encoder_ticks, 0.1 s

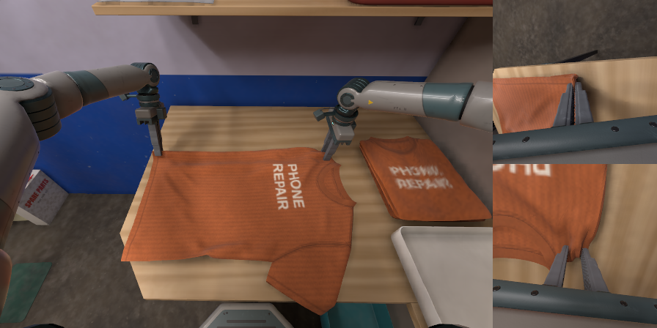R joints 89 42 -108 87 -92 69 -44, 675 -296 815, 5 0 -100, 100 0 5, 26. L joints 86 28 -107 53 108 -95 -67, 668 317 833, -41 0 -91, 91 0 -41, 4. Torso joints 687. Base. Head 0 50. Camera 133 0 1408, 64 0 -77, 0 -100 0
3060,2521,815,3035,1003,2828,1550,26,3029,2372,828,2650,3278,968,1284,4,687,0,0,2048,2048,2617

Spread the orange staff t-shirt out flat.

3056,2514,816,3019,1006,2827,1540,21,3029,2370,828,2647,3279,966,1283,1,687,0,0,2048,2048,2617
